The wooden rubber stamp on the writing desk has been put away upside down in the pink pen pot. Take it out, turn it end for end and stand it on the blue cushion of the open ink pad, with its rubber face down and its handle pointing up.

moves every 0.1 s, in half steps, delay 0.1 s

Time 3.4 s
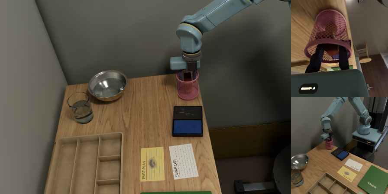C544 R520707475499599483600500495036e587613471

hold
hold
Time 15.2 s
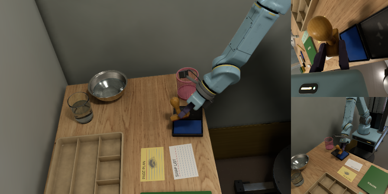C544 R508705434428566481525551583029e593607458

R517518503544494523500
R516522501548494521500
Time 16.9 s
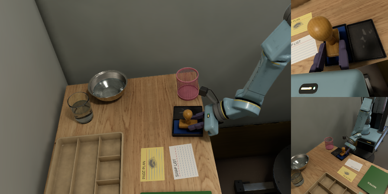C544 R513715435412545512515502599029e587616423

R499508498
R500508500
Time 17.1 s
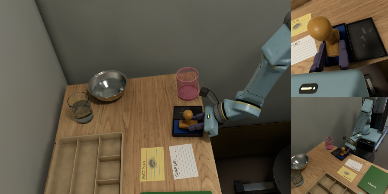C544 R513716435411544513516503599029e586617421

R500508500
R500508500
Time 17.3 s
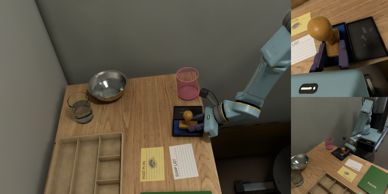C544 R513717435411544513516503599029e586618420

R500500500
hold
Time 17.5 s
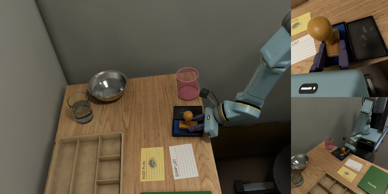C544 R513717435411544513516504599029e585618420

hold
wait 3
R500500500500500500514
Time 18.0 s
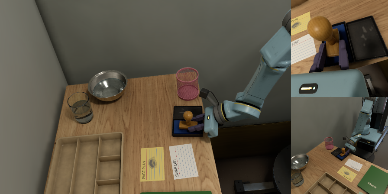C544 R513717435411545513516503599029e585618420

hold
hold
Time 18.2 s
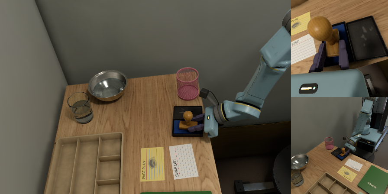C544 R513717435411545513516503599033e585618420

hold
hold
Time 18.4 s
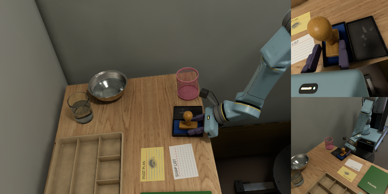C544 R513717435411545513516503599043e585618420

R501500502
R502498504
R511488504
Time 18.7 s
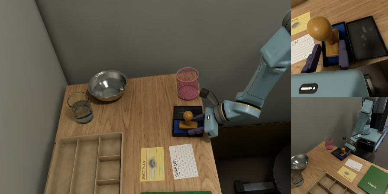C544 R514717435411545513516503599043e585618420

R521476503
R536462501
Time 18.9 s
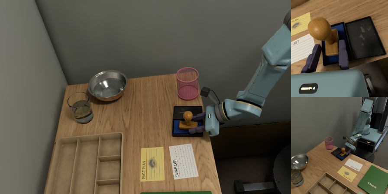C544 R515715436411545513516503599043e586617421

R548448494
R556440491
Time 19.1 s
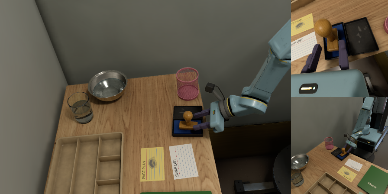C544 R519711436411544513516503599043e591613422

R557438490
R552442493
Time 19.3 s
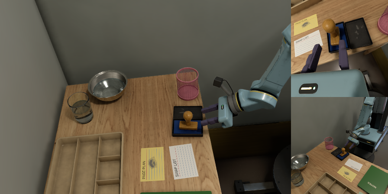C544 R526704435411544513516503599043e599608423

R546450494
R531466496
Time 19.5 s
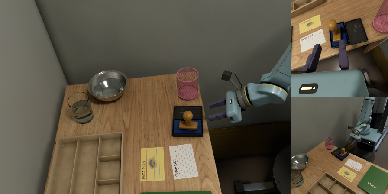C544 R531698434411544513516503599043e608602426

R516480497
hold
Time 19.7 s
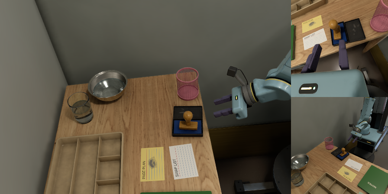C544 R534695433411544513516503599043e614599428

R500498500
hold
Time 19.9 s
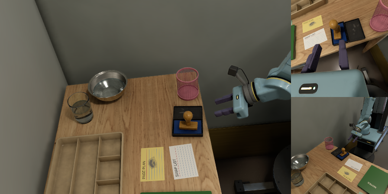C544 R535694433411545513516503599043e615598429

R500500500
hold
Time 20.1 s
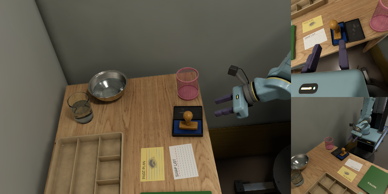C544 R535694433411545513516503599043e615598429

hold
hold
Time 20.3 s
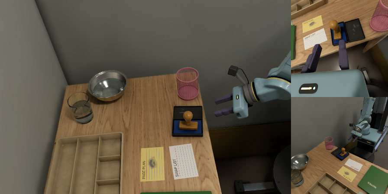C544 R535694433411545513516503599043e615598429

hold
hold
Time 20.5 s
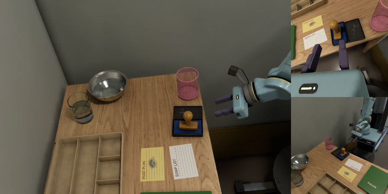C544 R535694433411545513516503599043e615598429

done
